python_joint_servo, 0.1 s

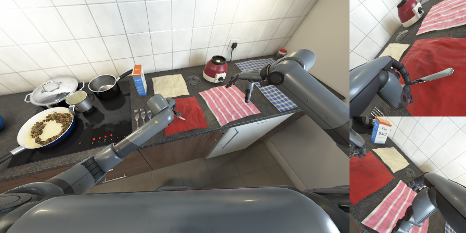R joints 8 71 -2 122 71 -68 10, 535 -321 1119, -1 1 -100, 90 43 0, 96, tips 17 -13 122, 29 106 123, 6 107 125, -18 107 121. L joints 22 21 -46 105 8 -73 39, 546 6 951, 1 0 -100, -95 32 -1, 0, tips 16 -36 107, 25 -53 109, 6 -44 65, -13 -41 58. Torso joints 776. Base. Head -2 55. Camera 122 -3 1520, 57 -2 -82, -3 -100 0
right.servo_j([0.135, 1.244, -0.041, 2.134, 1.247, -1.184, 0.168])
right.gripper.move(0.096)
right.move_thumb(0.017, -0.013, 0.122)
right.move_index(0.029, 0.106, 0.123)
right.move_middle(0.006, 0.107, 0.125)
right.move_ring(-0.018, 0.107, 0.121)
left.servo_j([0.392, 0.358, -0.810, 1.827, 0.139, -1.271, 0.681])
left.gripper.move(0.000)
left.move_thumb(0.016, -0.036, 0.107)
left.move_index(0.025, -0.053, 0.109)
left.move_middle(0.006, -0.044, 0.065)
left.move_ring(-0.013, -0.041, 0.058)
torso.move(0.776)
base.move(0.000, 0.000, 0.000)
head.move(-0.033, 0.961)

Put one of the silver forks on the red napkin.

right.servo_j([0.134, 1.244, -0.040, 2.134, 1.248, -1.183, 0.167])
right.move_index(0.029, 0.106, 0.124)
left.servo_j([0.394, 0.270, -0.836, 1.779, 0.001, -1.355, 0.836])
left.move_thumb(0.018, -0.040, 0.106)
left.move_index(0.025, -0.050, 0.107)
